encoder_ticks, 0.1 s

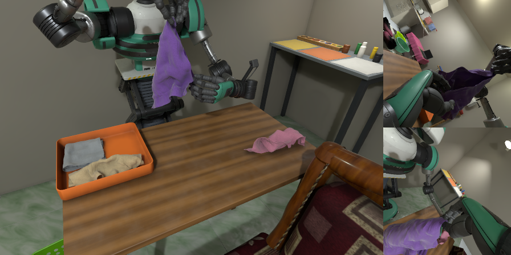R joints 108 31 -58 73 130 -98 -59, 484 -56 423, 4 24 -97, -46 87 20, 0, tips 15 42 123, 20 55 125, 4 55 125, -13 50 121, -27 52 110. L joints 39 18 -19 83 124 -73 21, 498 12 239, -61 -74 26, -77 64 0, 27, tips 15 -26 124, 21 -67 125, 4 -68 125, -13 -68 122, -28 -71 109. Torso joints 199. Base. Camera 1140 -333 541, -73 38 -56, 46 89 1
3275,2395,1388,2879,3524,936,1374,0,15,42,123,20,55,125,4,55,125,-13,50,121,-27,52,110,2489,2250,1827,2989,3453,1220,2282,27,15,-26,124,21,-67,125,4,-68,125,-13,-68,122,-28,-71,109,199,0,0,2048

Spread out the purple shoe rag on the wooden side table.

3275,2395,1388,2878,3524,936,1374,0,17,50,120,20,47,122,4,54,124,-13,51,121,-27,52,110,2471,2251,1827,3017,3445,1244,2290,26,15,-27,125,21,-68,125,4,-68,125,-13,-68,122,-28,-71,109,199,0,0,2048
